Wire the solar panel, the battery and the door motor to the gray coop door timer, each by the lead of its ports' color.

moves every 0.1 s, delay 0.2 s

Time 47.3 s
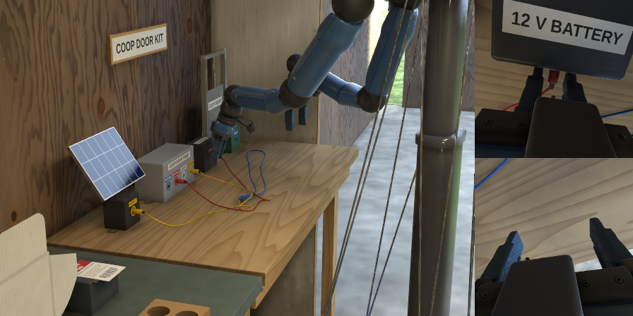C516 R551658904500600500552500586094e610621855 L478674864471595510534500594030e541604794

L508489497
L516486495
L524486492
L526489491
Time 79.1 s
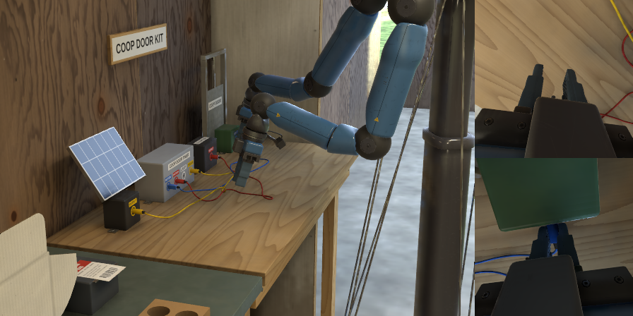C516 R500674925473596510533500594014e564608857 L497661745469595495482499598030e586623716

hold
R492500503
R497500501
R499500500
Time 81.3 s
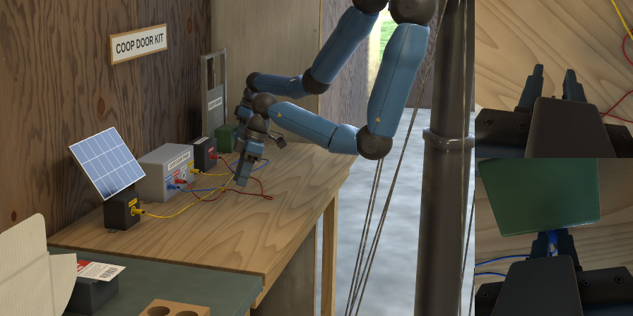C516 R499674925473596510533500594014e564608857 L497661745469595495482499598030e586623716

R501500498
hold
hold
hold
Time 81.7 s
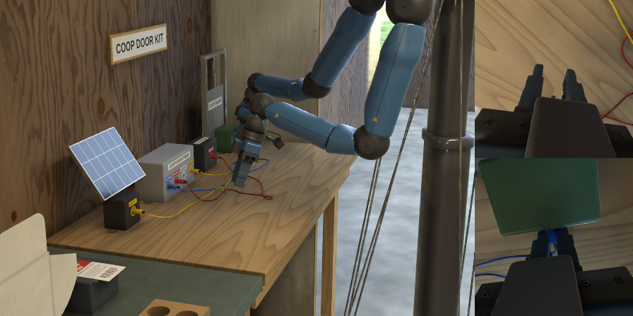C516 R499674925471595511534499594014e565609856 L497661745470595495481500598030e585623716

R500499499500500500500
hold
R501499500
hold
R500499500
hold
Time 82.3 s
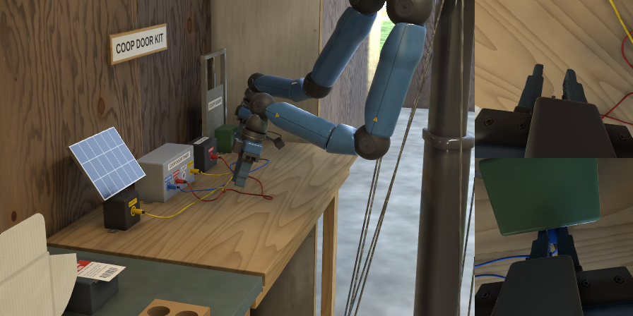C516 R499674925471595511534499594014e565609856 L497661745470595495482500598030e586623716

hold
hold
R501499500500500500516
hold
R502500500
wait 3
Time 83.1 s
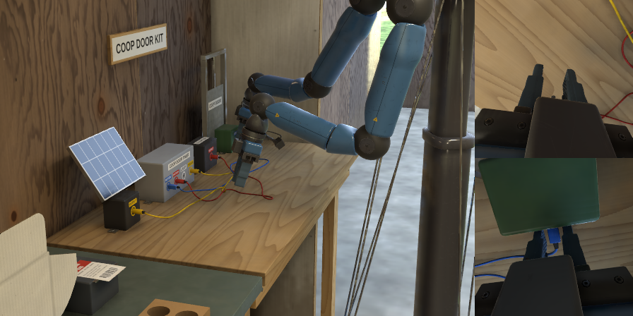C516 R499674925471595511534499594030e565609856 L497661745470595495482500598030e586623716

hold
R499500500
hold
R503495499
R508489497500500500520
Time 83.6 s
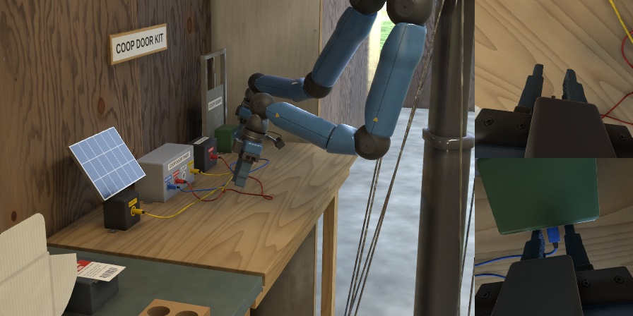C516 R499674925471595511534499594030e565609856 L497661745470595495482500598030e586623716

R514486495
R521486493
R529486490
R537487487
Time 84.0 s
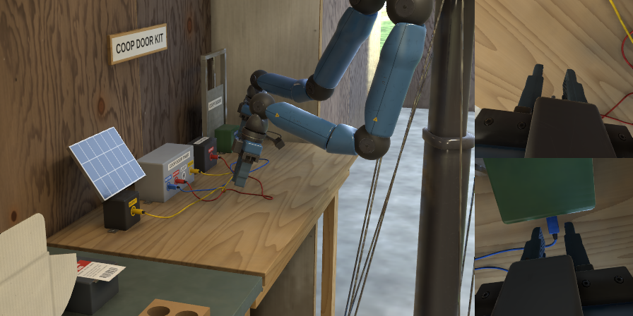C516 R504669924471595511534499594033e570613852 L497661745470595495482500598030e586623716

R540488486
R540488486
R534490488
R525493492
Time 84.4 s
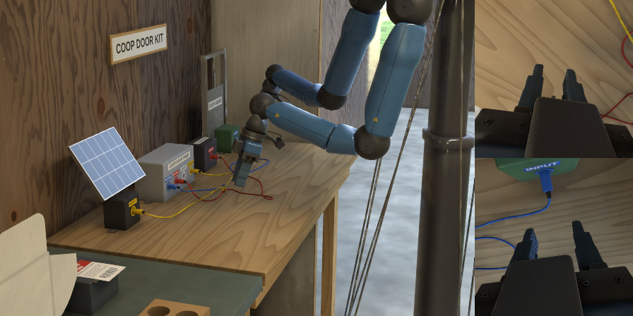C516 R520664918471595511534499594050e580619843 L497661745470595495482500598030e586623716

R514496496
R506499498
hold
hold
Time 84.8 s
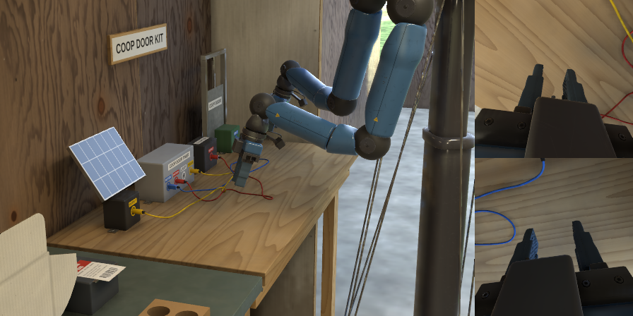C516 R529661915471595511534499594050e584621839 L497661745470595495482499598030e586623716

hold
hold
hold
hold
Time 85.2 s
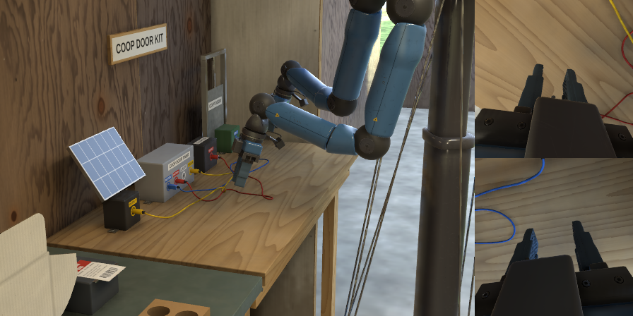C516 R529661915471595511534499594050e584621839 L497661745470595495482500598030e586623716

hold
hold
hold
hold
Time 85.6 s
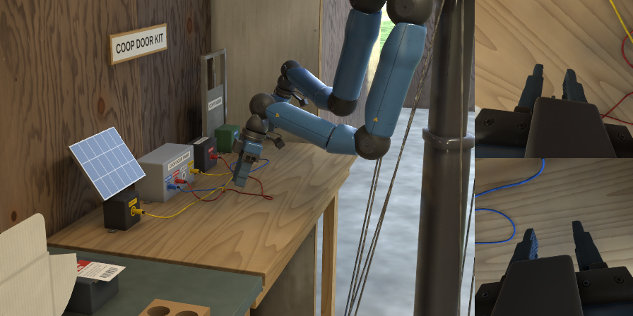C516 R529661915471595511534499594050e584621839 L497661745470595495482500598030e586623716

hold
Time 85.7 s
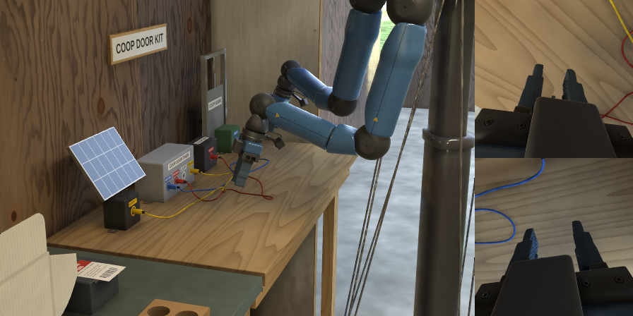C516 R529661915471595511534499594050e584621839 L497661745470595495482500598030e586623716

hold
hold
hold
hold
R500500500
done
